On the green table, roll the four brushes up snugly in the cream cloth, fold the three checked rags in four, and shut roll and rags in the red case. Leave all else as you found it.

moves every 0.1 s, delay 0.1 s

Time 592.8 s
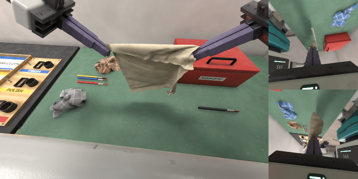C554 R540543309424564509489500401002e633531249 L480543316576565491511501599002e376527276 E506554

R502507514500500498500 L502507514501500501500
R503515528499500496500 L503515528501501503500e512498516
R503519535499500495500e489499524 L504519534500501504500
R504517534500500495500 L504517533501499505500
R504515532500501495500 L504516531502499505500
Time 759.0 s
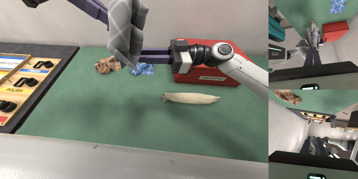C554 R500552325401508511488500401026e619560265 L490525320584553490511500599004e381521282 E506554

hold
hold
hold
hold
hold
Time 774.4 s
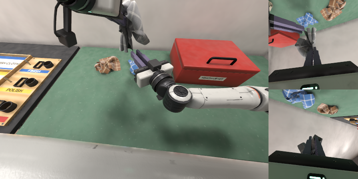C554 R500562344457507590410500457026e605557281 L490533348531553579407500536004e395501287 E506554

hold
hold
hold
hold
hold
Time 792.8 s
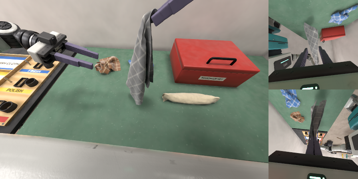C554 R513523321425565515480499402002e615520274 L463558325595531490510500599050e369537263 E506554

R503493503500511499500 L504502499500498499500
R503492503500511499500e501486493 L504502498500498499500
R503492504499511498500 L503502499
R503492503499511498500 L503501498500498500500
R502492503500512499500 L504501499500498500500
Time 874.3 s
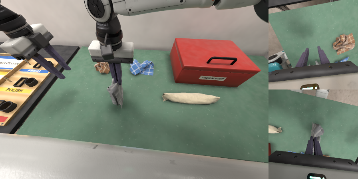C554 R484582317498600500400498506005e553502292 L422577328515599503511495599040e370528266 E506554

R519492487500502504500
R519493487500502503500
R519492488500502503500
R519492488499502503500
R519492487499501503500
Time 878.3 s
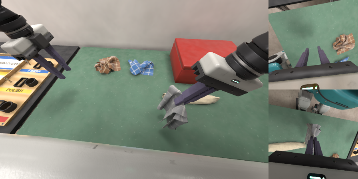C554 R539575289467594504406467511005e628512252 L422578328514599503511495599040e370528266 E506554

hold
hold
hold
hold
hold
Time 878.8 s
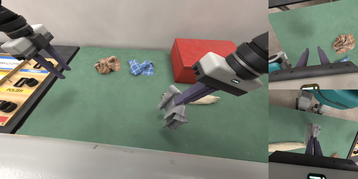C554 R539575289467594504406467511005e628512252 L422578328514599503511495599040e370528266 E506554

hold
hold
hold
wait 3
R511503498500500502500
R522507497500500504500
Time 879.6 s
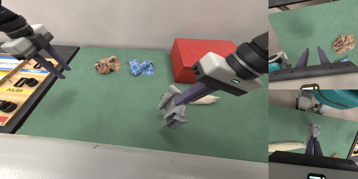C554 R539575289467594504406466511005e628512252 L422578328514599503511495599040e370528266 E506554

R526508496501500505500
R526508496501500504500
R525508495500500503500
R525508495500500504500
R526508496500500504500
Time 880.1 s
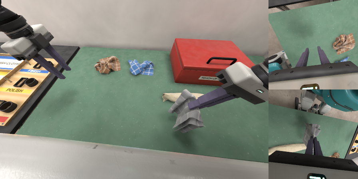C554 R553580287459591505410458510005e636524235 L422578328515599503511495599040e370528266 E506554

R526508496500500503500
R523507496500500503500
R521506496501500503500
R521505497501500502500
R521505497500500502500
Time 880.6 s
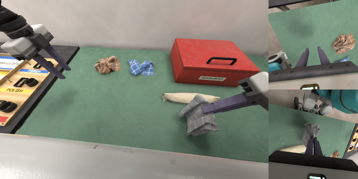C554 R566584285452588506413452510005e638533219 L422578328515599503511495599040e370528266 E506554

R521505497500500502500
R521506497500500502500
R521505497500500503500e497511485
R521505497500500503500e497511488
R521505498500500502500
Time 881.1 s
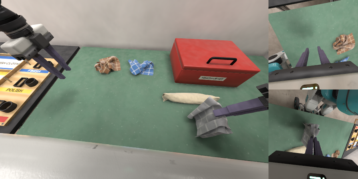C554 R578586283447585506416447510005e637538209 L422577328514599503511495599040e370528266 E506554

R521505497500500502500
R521505496500500502500
R521505497500500502500
R521506497500500503500
R521506497500500503500
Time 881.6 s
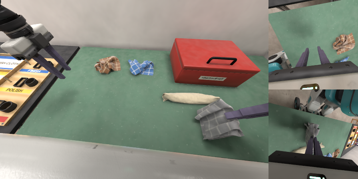C554 R589589282443582506418443509005e635542204 L422577328514599503511495599040e370528266 E506554

R521505497501500502500
R521505497501500502500
R519507497500500503500
R518509498500500503500e499505499
R517510498500500502500e500503501
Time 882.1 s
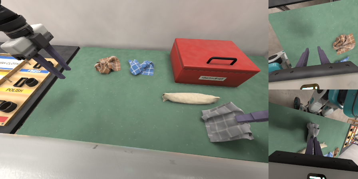C554 R601593280438579507422438509005e634543201 L422577328514599503511495599040e370528266 E506554

R517510498500500502500e500501500
R516509498500500503500
R517509499501500503500
R517510498500500502500
R516509498500500502500
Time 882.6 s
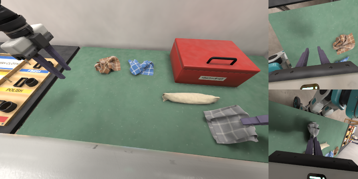C554 R610598279434575507426434508005e635543201 L422577328514599504511495599040e370528266 E506554

R516509498500500503500
R517510499500500503500
R517510498500500502500
R517509498501500502500
R515508498501500502500
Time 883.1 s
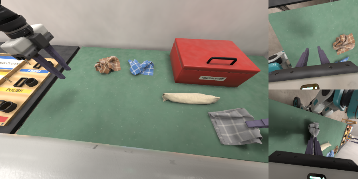C554 R618602278431572507429430508005e636541205 L422577328514599503511495599040e370528266 E506554

R513507499500500502500
R512507499500500502500
R512507499500500502500
R513506499500500502500
R513506499500500502500
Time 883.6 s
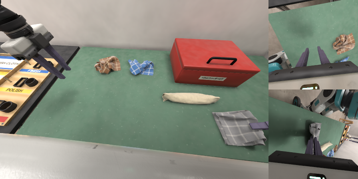C554 R626607277427568508433427507005e637539211 L422577328514599503511495599040e370528266 E506554

R512507498
R512507498500500502500
R512507499501500502500
R511506499501500502500
R507504499
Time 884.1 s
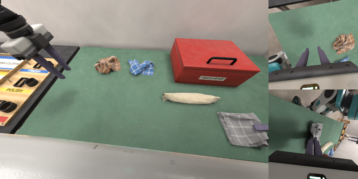C554 R633610276424565508435424507005e638536219 L422577328514599503511495599040e370528266 E506554

hold
hold
hold
hold
R500499500500501500506
R501498500499501500517
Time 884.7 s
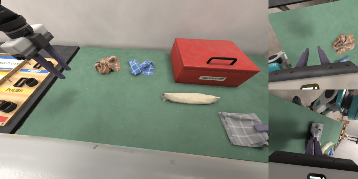C554 R634611276424564508436424507005e638536222 L422577328514599503511495599040e370528266 E506554

hold
R501498500500500500528
R501498499
R502498499
R505496500
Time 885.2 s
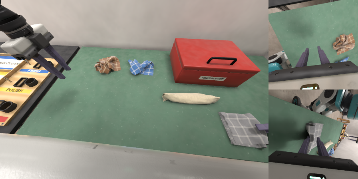C554 R635610276424564509436424508033e638536221 L422577328514599503511495599040e370528266 E506554

R508493499499500499500
R510492499499500498500
R511492499500500497500
R510493498500500497500
R510492498500500498500
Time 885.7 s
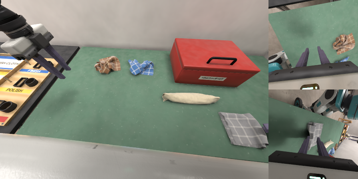C554 R640606276426567509433426508033e638535222 L422577328514599503511495599040e370528266 E506554

R510492499500500498500
R509492500499500497504
R504489502499500494500
R499485504499500490507
R496483506499500488500e499503478 Le501500500
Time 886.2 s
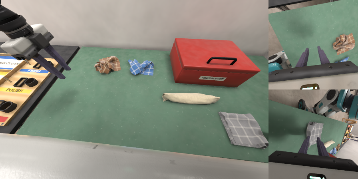C554 R644601276432573508428432509040e638535220 L422577328514599503511495599040e370528266 E506554

R496482506498500488503
R496483505498500489500
R496482506499500489500
R496482506499500489500
R496482507499500489506
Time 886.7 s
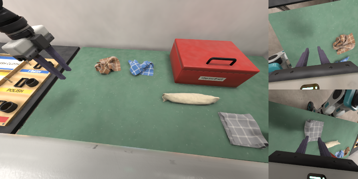C554 R642592279451587506414451511043e637538211 L422578328514599503511495599040e370529266 E506554

R490484510498499489500
R484486514498499489504
R482486516499500489500
R482486517499500489504
R482486517499500489500
